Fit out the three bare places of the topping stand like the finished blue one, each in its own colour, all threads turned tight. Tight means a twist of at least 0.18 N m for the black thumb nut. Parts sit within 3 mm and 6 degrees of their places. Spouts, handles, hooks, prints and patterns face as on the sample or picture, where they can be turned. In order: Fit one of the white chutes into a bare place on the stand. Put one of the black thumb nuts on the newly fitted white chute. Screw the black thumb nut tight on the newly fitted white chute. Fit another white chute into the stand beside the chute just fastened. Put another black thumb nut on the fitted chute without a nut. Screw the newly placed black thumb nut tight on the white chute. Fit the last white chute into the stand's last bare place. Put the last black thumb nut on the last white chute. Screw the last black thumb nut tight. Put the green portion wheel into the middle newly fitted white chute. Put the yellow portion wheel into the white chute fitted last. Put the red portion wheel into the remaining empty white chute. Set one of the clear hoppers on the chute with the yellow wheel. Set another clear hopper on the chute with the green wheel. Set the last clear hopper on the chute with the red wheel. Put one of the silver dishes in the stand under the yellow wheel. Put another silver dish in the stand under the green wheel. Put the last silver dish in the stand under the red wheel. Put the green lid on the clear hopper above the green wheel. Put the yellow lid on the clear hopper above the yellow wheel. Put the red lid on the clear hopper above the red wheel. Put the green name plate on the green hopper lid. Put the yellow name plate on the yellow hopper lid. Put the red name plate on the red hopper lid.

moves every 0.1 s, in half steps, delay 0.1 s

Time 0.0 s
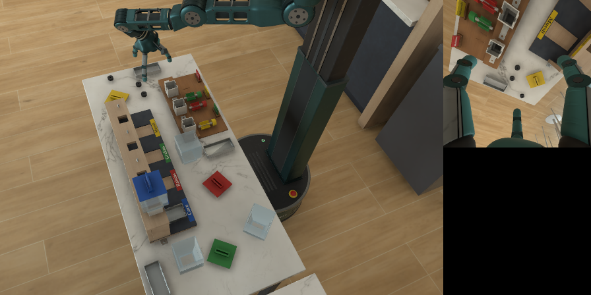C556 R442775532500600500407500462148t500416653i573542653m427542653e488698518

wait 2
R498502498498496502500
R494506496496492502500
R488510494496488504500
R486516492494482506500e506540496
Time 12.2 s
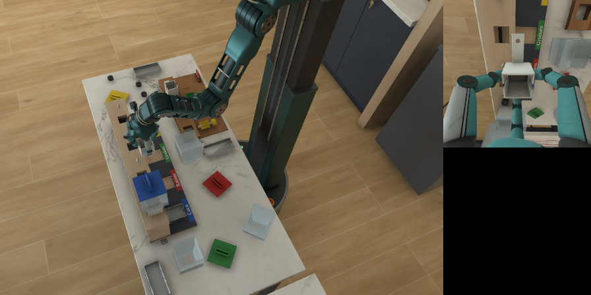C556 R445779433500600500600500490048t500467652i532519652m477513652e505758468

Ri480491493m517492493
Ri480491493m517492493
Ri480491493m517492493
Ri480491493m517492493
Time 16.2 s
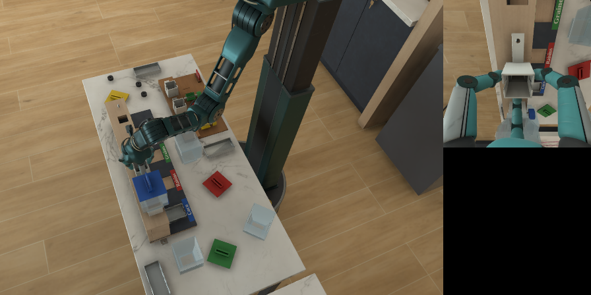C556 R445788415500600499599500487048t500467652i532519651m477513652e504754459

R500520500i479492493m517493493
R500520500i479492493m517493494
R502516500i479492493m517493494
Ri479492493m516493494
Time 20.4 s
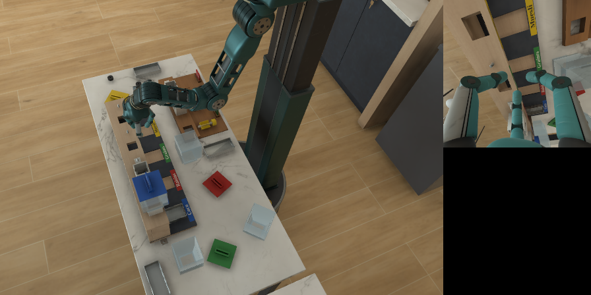C556 R438792466501600499591499458040t500471652i524514652m476514652e509763483

R487530604502518500500m498501500
R487532604502518500500
R487534604502518500500
R487534602502518502500
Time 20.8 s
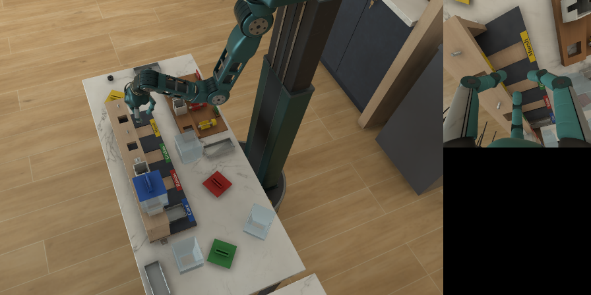C556 R435799491501600499583499445044t500469653i526515653m474515652e510764490

R487534602502518502500
R487536604502518500500
R487536602502518500500
R487538600502518500500
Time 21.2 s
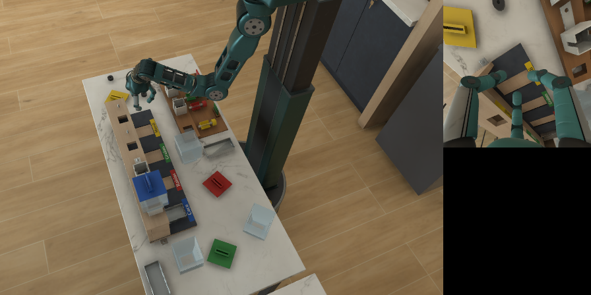C556 R432807513501600499575499434044t500469653i526515653m474515652e509764496

R485538602502518502500
R487538600502516502500
R487536594502516502500
R491536576500514500500
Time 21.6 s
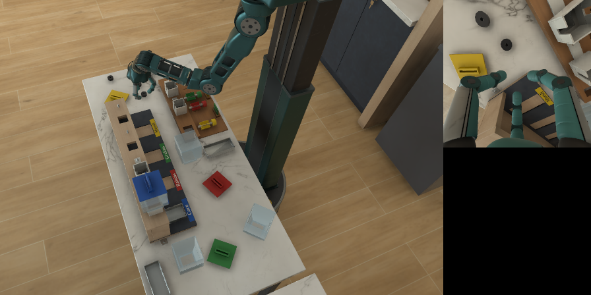C556 R429815534500600500566499425044t500469653i526515653m474515652e504762503

R491534558500512500500
R496532532
R498530512502504502500
R500518502
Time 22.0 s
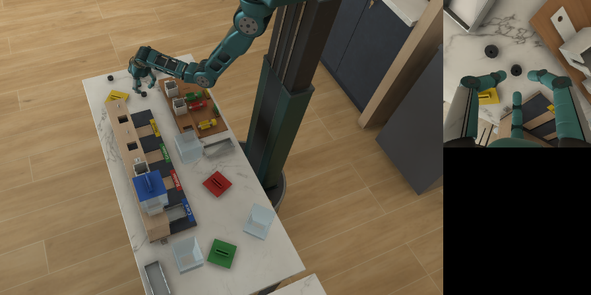C556 R428822542500600499562499421044t500469653i526515653m474515652e501760506

R500506500502500500500
hold
hold
R500514496
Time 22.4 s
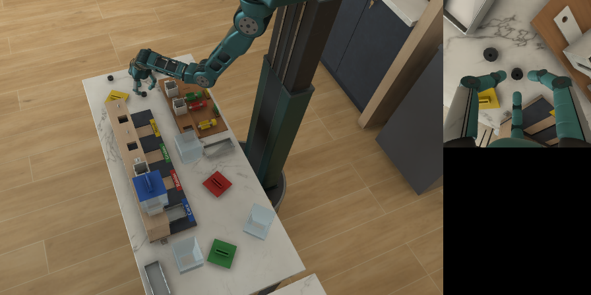C556 R428823542500600500562500421044t500469653i526515653m474515652e501760506

R500530496
R502536496
R500534498
R500528500
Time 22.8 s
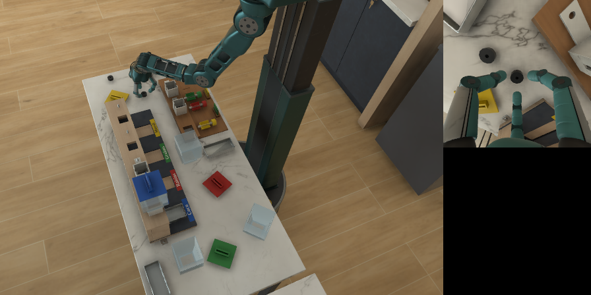C556 R428829542501600500562500421044t500469653i526515653m474515652e500760506

R500520500
R500510500
R500504500
hold
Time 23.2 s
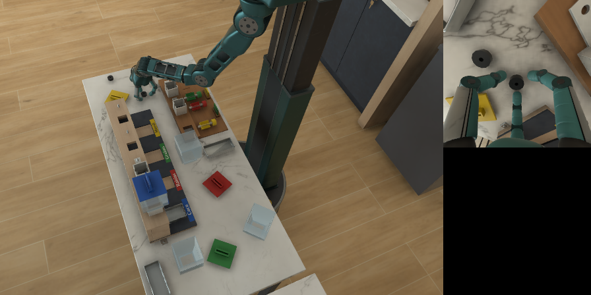C556 R428833542500600500562500421044t500469653i526515653m474515652e499759506

hold
Rt500504500i497498500m502499500
Rt500506500i495497500m504498500
Rt500506500
Rt500506500i495497500m504498500
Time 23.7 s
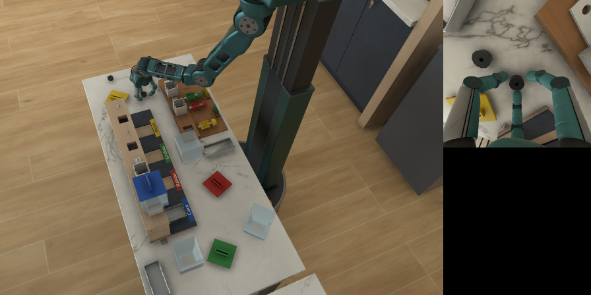C556 R428833542500600500562500421036t500475653i522513653m476514652e499759506

Rt500506500i495497500m504498500
Rt500506500i495497500m504498500
Rt500506499i495497499m504498500
Rt500506499i495497499m504498500
